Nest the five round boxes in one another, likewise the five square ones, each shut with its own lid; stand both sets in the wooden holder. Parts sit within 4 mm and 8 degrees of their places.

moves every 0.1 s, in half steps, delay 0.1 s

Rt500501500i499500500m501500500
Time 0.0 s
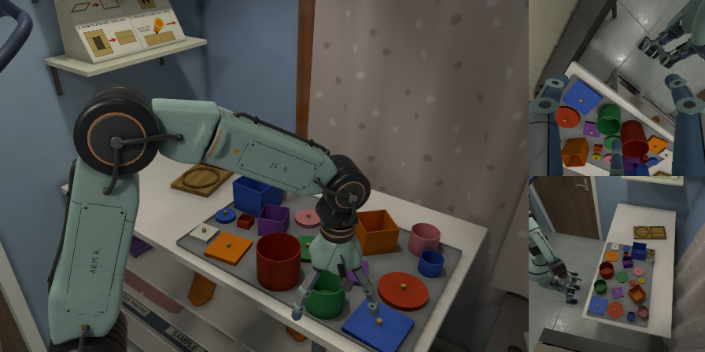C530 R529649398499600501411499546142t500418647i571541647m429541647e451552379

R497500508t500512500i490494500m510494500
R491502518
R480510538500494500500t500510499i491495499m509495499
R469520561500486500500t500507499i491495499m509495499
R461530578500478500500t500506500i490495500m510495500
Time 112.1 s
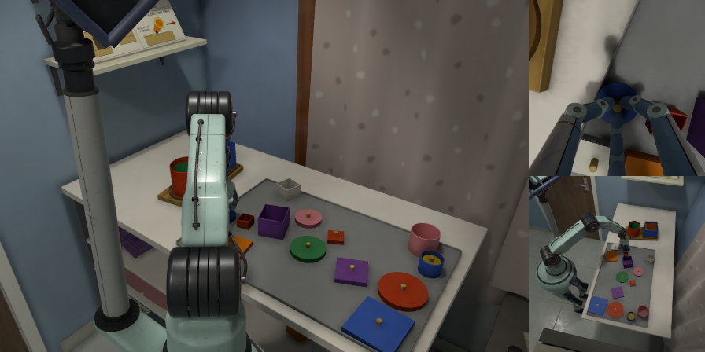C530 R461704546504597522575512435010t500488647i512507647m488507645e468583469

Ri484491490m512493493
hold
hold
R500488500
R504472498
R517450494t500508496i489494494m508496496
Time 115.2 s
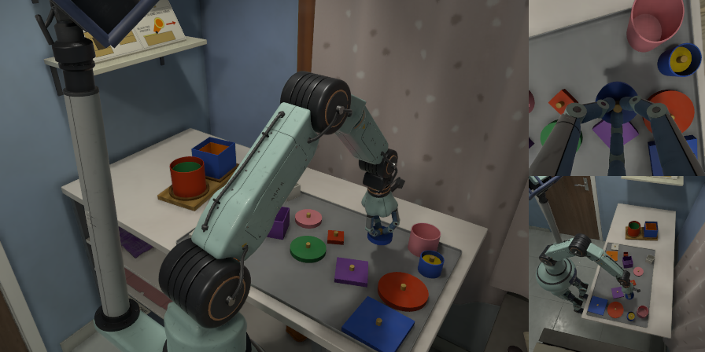C530 R578684494517598514517512402008t500489646i511507646m489506645e522566437

R597508461501512497500m509496495
R597508461501510497500
R594508465499506498500
R583508470
R561506478
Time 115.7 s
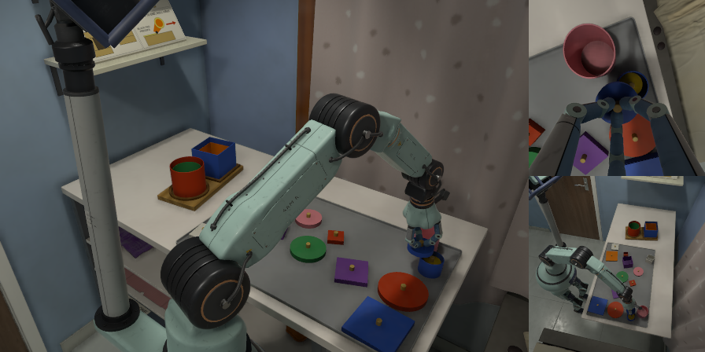C530 R605687483519597513507511401008t500489646i511507646m489506645e535575433

R537504485
R514502493
hold
R500500500
R501500502500502500500
hold
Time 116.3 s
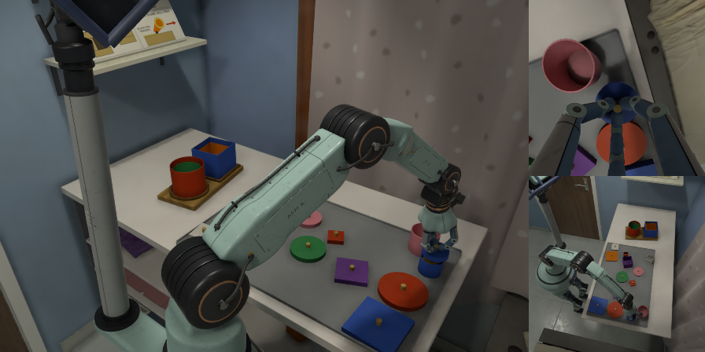C530 R614688480519597512507511401008t500489646i511507646m489506645e540580432

hold
R496508502499500503500
R495516503498500505500
R496522502497500504500
R498522501
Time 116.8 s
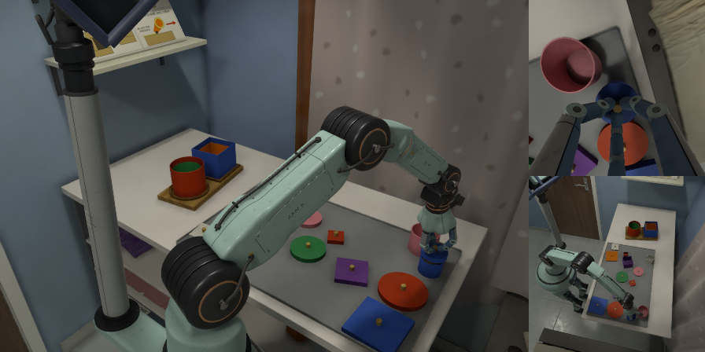C530 R613689480517598511506511401008t500489646i511507646m489506645e541582432

R500522500
R500522500
R500522500
R500518500t500507497
R500512500t500509496i487492493m511496494
